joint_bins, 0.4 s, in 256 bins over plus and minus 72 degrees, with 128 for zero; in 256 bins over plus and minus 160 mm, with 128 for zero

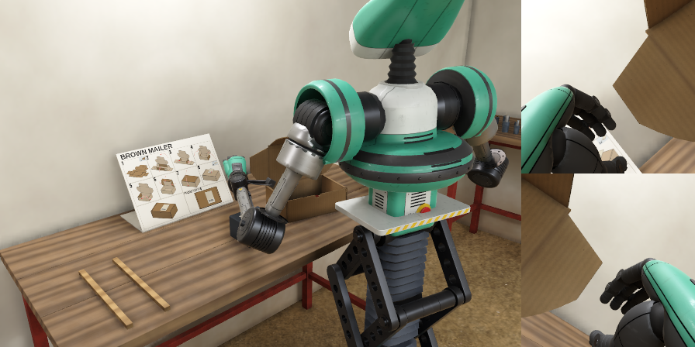R joints 4 40 -17 96 22 6 17, 577 -249 1006, 78 25 -57, 54 18 82, 33, tips 15 22 124, 21 70 125, 4 71 125, -12 71 122, -28 73 109. L joints 3 29 -14 97 -51 1 80, 579 203 1003, 78 -24 -58, -55 17 -82, 33, tips 15 -23 124, 21 -71 125, 4 -71 125, -13 -72 122, -28 -73 109. Torso joints 381. Base. Camera -859 766 1559, 86 -39 -34, -42 -91 -3

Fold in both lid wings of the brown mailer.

129 128 127 127 128 128 128 88 128 128 128 128 128 128 128 128 128 128 128 128 128 128 128 129 128 128 127 128 128 128 87 128 128 128 128 128 128 128 128 128 128 128 128 128 128 128 128 128 128 128
